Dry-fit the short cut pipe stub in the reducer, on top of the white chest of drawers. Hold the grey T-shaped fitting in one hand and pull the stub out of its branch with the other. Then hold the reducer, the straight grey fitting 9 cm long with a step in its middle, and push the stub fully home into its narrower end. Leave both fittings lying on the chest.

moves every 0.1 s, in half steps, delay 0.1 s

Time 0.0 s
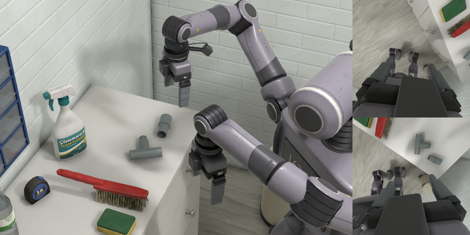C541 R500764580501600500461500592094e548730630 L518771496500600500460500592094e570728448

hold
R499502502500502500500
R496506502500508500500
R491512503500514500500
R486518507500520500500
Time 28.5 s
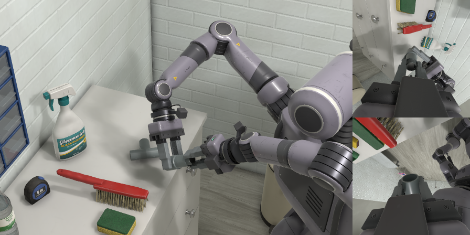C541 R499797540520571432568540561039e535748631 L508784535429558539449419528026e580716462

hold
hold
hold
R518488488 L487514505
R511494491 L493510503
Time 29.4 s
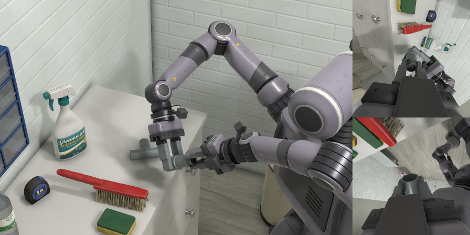C541 R499798540522569431567540562039e534748631 L508784535429559539448419528026e580716461

R496502502
hold
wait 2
L501500498500500500510
hold
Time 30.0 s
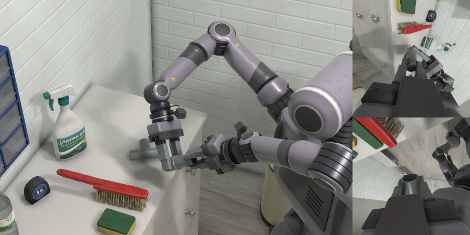C541 R498798540522569431567540562039e534748631 L508784535429559539448419528026e580716461

hold
hold
hold
hold
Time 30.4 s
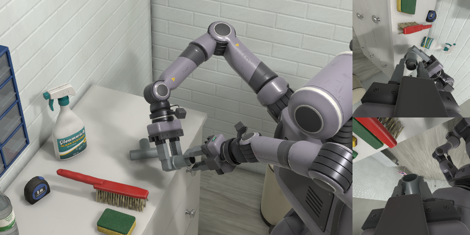C541 R498798540522569431567540562039e534749631 L508784534429559539448419528036e580716461

L507494497
L517486492
L519482489
L513488492
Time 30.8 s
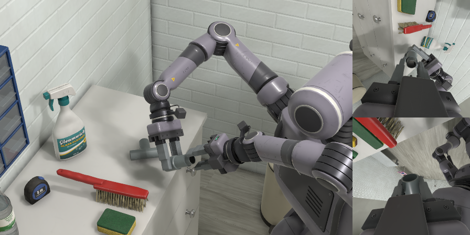C541 R498798540522569431567540562039e534749631 L511782533429559539448419528036e583714459

hold
L502500501
L500500500500500500479e506496506
hold
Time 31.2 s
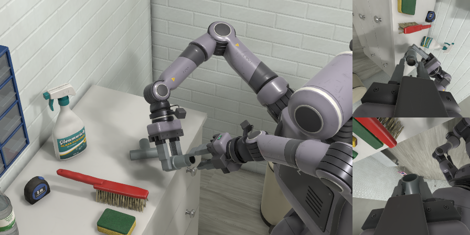C541 R498798540522569431567540562039e534749631 L512781533429559539448419528036e584713459

L500500500
hold
hold
hold
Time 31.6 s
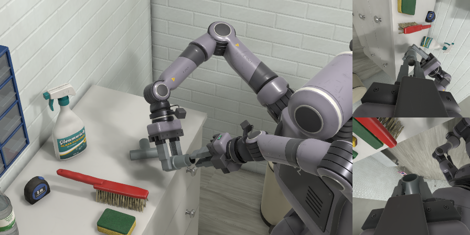C541 R498798540522569431567540562039e534749631 L512781533429559539448419528015e584713459

hold
L492506504
L484512509
R504496498 L484514509
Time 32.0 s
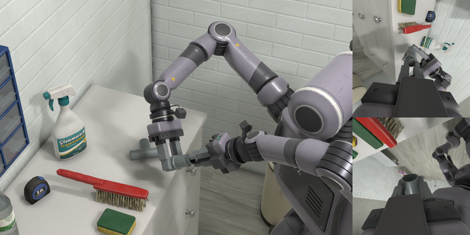C541 R498798540522569431567540562039e534749631 L510783534429559539448419528015e582714460

R508492496 L488510507
R516488491 L491510506
R519484489 L487512508
R523482487 L483516510
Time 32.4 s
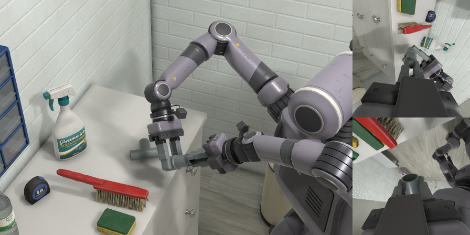C541 R498798540520570432568540562039e534748631 L510783534429559539448419528015e582715460

R526482483 L481518511
R528480483 L479520510
R529478481 L478522512
hold
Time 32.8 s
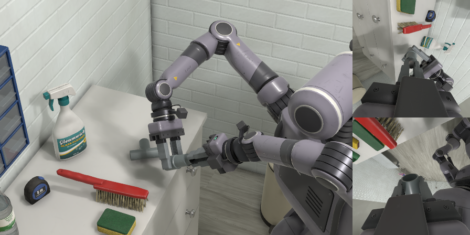C541 R498798540519571433568540561039e535748632 L509783534429558539448419528015e581715460

hold
hold
R522484486 L483516508
R514492490 L489512505
R506498494 L494508501
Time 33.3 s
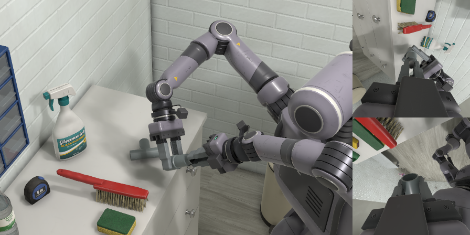C541 R499798540520571432568540562039e535748631 L510783534429559538448419528015e582715460

R500500500 L501502498
R499500502 L504498498
L504496498500500500523
hold
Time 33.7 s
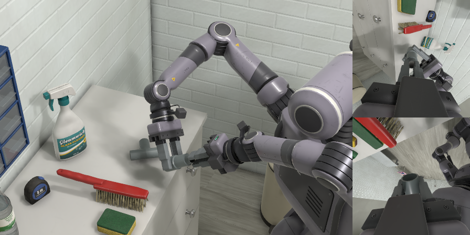C541 R499798540522569431567540562039e534749631 L510783534429559538448419528015e582714460

hold
hold
L498500499
L493506503
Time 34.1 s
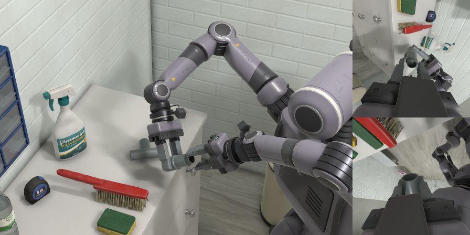C541 R499798540522569431567540562039e534749631 L510783534429559538448419528038e582714460

L487512508
L487510508
L492506504
L497504501
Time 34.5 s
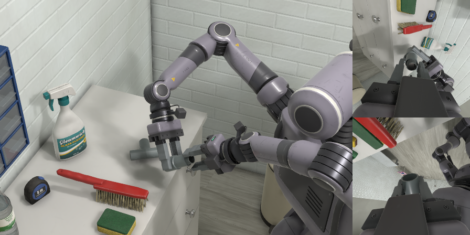C541 R499798540522569431567540562039e534749631 L508785535429559538448419528038e580716461

hold
hold
L500498500500500500462
hold
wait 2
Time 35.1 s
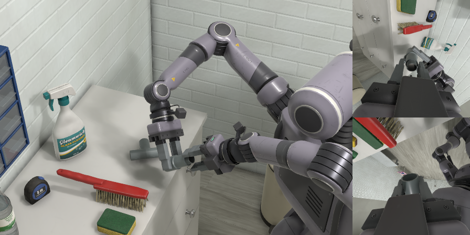C541 R499798540522569431567540562039e534749631 L508785535429559538448419528029e580716461

hold
R498498499
hold
R496500502 L503500499
R493502503 L506498499
hold
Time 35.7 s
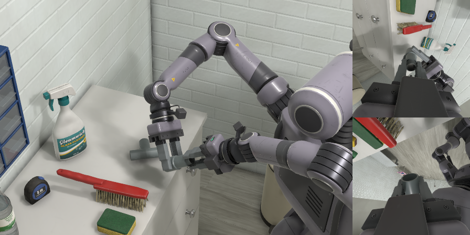C541 R499798540522569431567540562039e534748631 L507784535429559538448419528026e580716461

hold
hold
L508498498500502500524
hold
hold
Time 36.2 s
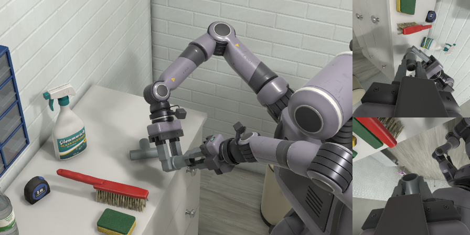C541 R499798540522569431567540563039e534748631 L508785535429559538448419528026e580716461

L506498499
hold
R499502502
R496504502 L504498498e508492506
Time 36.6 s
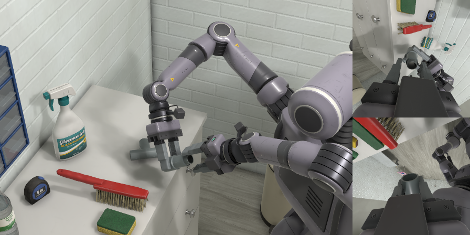C541 R498798540522569431567540562039e534749631 L508784535429559539448419528050e580716461

R488510507 L508492496e513488502
R482518517 L518484491
R473528530503502499500 L531474482
R471530546509506497500 L539468478
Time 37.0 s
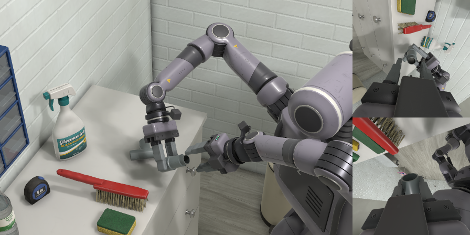C541 R493803544522570432568539562039e533750631 L513781532429559539448419528050e584712458

R479524560517514492500 L542466477
R489518570524520490500 L537470481
R495512572527522489500 L523480487
R499510569527522489500 L512490493
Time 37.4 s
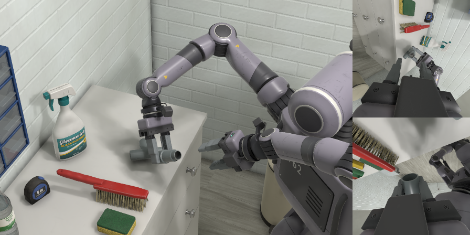C541 R490807559518578441578525557039e537751634 L520774528429559539449419528050e592708453

R502508572527522489500 L504496498
R502506572526522491500
R502506572526524493500 L500500500
R502506572526524493500
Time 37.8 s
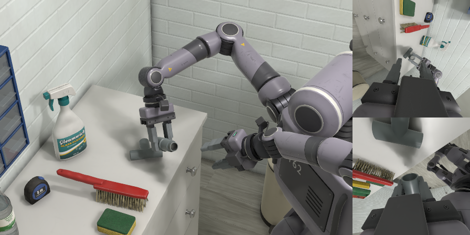C541 R491808574515588454588509546039e543755639 L521774528429559539448419528050e593707453

R504506573525524495500
R502506572525526495500
R502506572525526495500e525496512
R502504572524526497500e530462506
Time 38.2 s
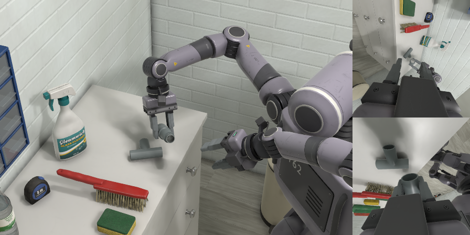C541 R491810590511594468596499529039e548758643 L521774528429559539448419528050e593707453

R503504574524528500500
R504506573523528501500
R502506572522526500500
R501508570522526500500
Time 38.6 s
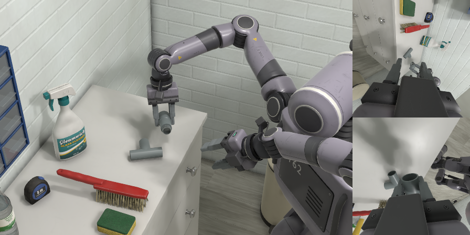C541 R492811606506598483600495508039e555748643 L521774528429559539448419528050e593708453

R501514570522528503500
R501526566521528505500
R501542559520526506500
R501554542516518506500
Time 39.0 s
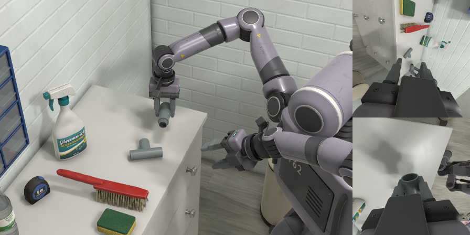C541 R492817621501600499599499486039e558743642 L521774528429559539448419528050e593707453

R501556520506508502500
R500550507
R499538502500500500500
R500526500
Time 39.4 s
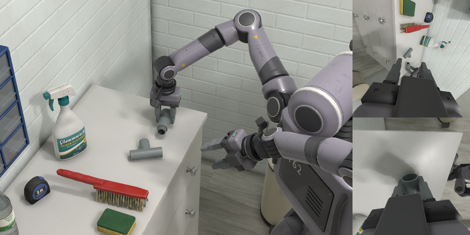C541 R492828624500600502598500482039e556746643 L521774528429559539448419528050e593707453

R501518498
R500510500500500500528
hold
hold
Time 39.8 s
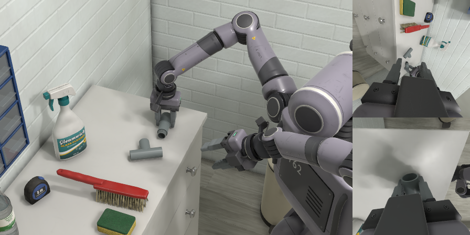C541 R492830624500600502598500482039e555747643 L521774528429559539448419528050e593707453

hold
hold
hold
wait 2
R500488500
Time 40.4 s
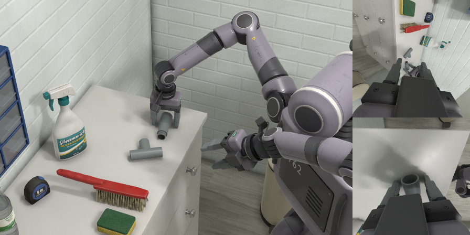C541 R492831624500600502598500482067e555747643 L521774528429559539448419528050e593707453

R501474498500500500513
R502450497
R509428494
R526420486
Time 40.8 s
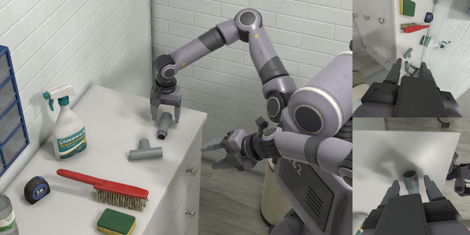C541 R493820623500600502598500482080e559742642 L521774528429559539448419528050e593707453

R542424477
R547440476
R544458477
R534476482
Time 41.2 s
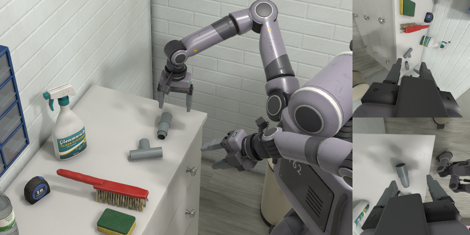C541 R502806618500600502598500482080e569734640 L521774528429559539448419528050e593708453

R522486488
R511494495
hold
hold
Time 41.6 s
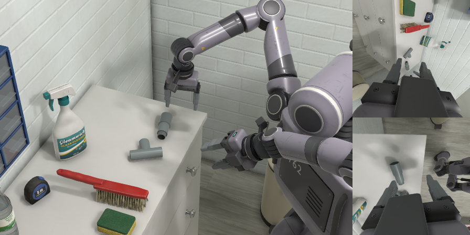C541 R505804616500600502598500482080e571732639 L521774528429559539448419528050e593708453

R498500499
hold
R500500500
hold
hold
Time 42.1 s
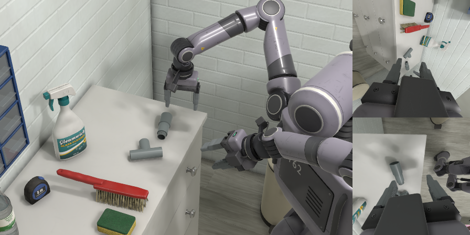C541 R505804616500600502598500482080e571732639 L521774528429559539448419528050e593707453

hold
hold
hold
hold
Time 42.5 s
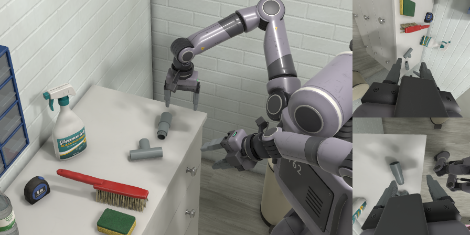C541 R505804616500600502598500482080e571732639 L521774528429559539448419528050e593707453

done
